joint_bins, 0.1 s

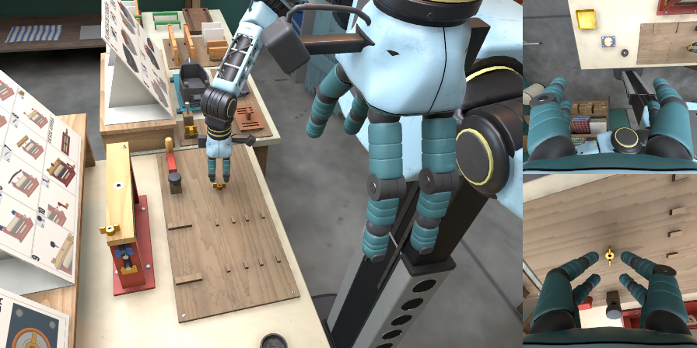R joints 29 68 -79 110 49 -57 -28, 301 -298 873, -1 0 -100, 17 99 0, 28, tips 19 -22 131, 19 22 131, -19 22 131, -19 -22 131. L joints 169 72 -120 123 -44 116 -34, 272 281 1418, 0 0 -100, 0 -100 0, 112, tips 19 66 131, 19 -66 131, -19 -66 131, -19 66 131. Torso joints 899. Base. Camera 418 487 1636, -21 -69 -69, -97 22 7

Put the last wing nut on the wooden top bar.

126 125 127 123 126 131 127 0 128 129 128 128 127 127 128 126 127 128 129 127 128 128 128 128 128 128 128 255 128 128 128 128 128 128 128 128 128 128 128 128 128 128 128 128
